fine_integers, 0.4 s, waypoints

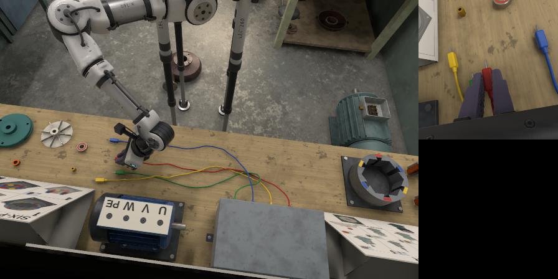R 660 -195 51, 8 -67 -73, -100 -2 -9, 12. Camera 966 106 854, -46 -2 -89, -12 99 4
66035,-19498,5143,18044,-18341,7997,1185

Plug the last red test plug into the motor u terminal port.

67987,-16895,10509,16877,-21099,10092,0
